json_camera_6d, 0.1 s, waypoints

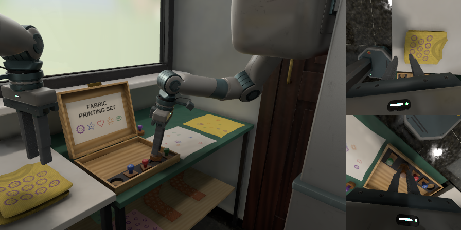R -61 127 935, -20 91 36, -21 32 -92, 22. L -318 96 604, -2 94 33, -87 -18 46, 40. Base. Camera 502, 3 -94 -33
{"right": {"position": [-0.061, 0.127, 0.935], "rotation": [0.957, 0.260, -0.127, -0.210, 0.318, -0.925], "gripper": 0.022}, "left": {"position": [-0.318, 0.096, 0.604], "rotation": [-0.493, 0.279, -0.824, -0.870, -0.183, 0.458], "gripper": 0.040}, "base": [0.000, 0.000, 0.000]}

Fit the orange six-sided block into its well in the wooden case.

{"right": {"position": [-0.064, 0.134, 0.937], "rotation": [0.957, 0.257, -0.137, -0.216, 0.312, -0.925], "gripper": 0.014}, "left": {"position": [-0.318, 0.096, 0.604], "rotation": [-0.486, 0.280, -0.828, -0.874, -0.180, 0.452], "gripper": 0.040}, "base": [0.000, 0.000, 0.001]}
